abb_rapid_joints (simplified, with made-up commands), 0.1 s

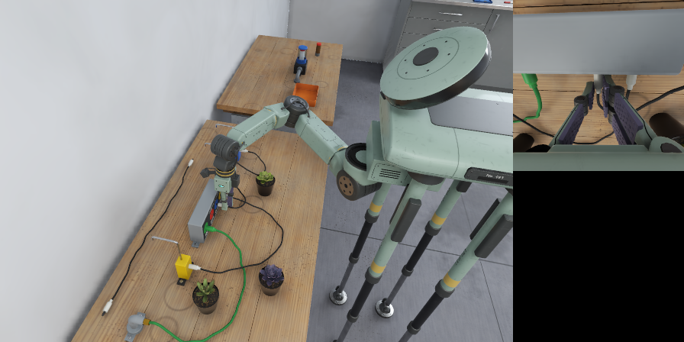R joints 48 101 -80 114 -75 91 68, 662 92 61, 1 7 -100, -2 -100 -7, 12. Torso joints 618. Base. Camera 395 865 975, 15 -72 -68, -97 -22 2
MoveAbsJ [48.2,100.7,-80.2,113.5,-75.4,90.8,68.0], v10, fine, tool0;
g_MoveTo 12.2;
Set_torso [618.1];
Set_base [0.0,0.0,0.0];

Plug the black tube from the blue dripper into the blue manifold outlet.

MoveAbsJ [48.1,100.7,-80.3,113.1,-75.7,90.7,67.9], v20, fine, tool0;
g_MoveTo 0.0;
Set_base [0.2,0.0,0.0];
